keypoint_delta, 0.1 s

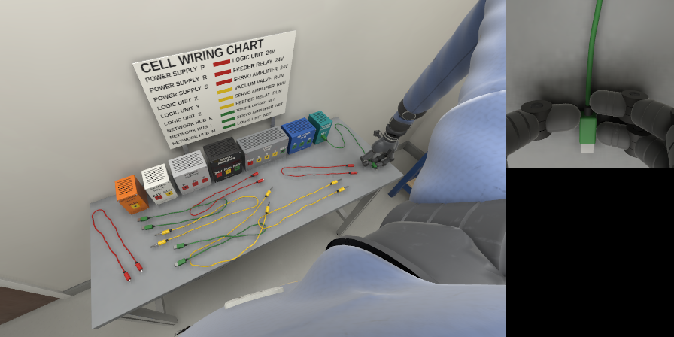R 589 826 673, 0 100 0, 99 0 17, 10, tips 0 -20 158, 15 9 160, -15 17 160. Base. Head -26 52. Camera 827, 0 79 62, 100 0 0

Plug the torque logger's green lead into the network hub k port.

R500501500509500500489500497t500505498i500498499m500497499 B500500500 E500500
